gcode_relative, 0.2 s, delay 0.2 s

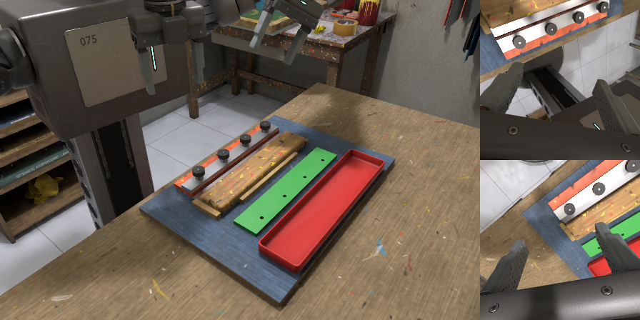R 386 -25 242, 0 0 -100, 25 97 0, 77. L 391 214 235, -12 -48 -87, -30 -82 50, 80. Camera 904 -339 507, -60 54 -59, 67 74 -2

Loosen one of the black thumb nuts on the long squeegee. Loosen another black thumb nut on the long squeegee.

T1 G91 G1 X2.0 Y7.6 Z-13.7 A-0.1 B0.1 C-25.5 S35.6
T2 G91 G1 X-0.7 Y-0.4 Z-12.5 A3.9 B-1.6 C-3.7 S35.5
